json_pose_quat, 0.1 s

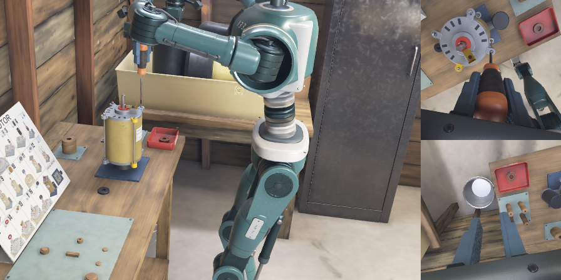R 374 -311 384, -1 -1 -100, 0 100 -1, 25. L 434 -50 379, 0 0 -100, -65 -76 0, 29. Base. Camera 61 1607 921, 7 -90 -43, -99 -11 7
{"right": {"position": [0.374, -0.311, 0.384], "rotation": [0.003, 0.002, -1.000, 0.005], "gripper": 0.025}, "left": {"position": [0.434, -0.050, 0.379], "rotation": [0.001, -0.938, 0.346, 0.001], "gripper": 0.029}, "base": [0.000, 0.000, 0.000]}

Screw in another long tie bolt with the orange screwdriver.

{"left": {"position": [0.434, -0.049, 0.391], "rotation": [0.001, -0.995, 0.104, 0.001], "gripper": 0.001}}
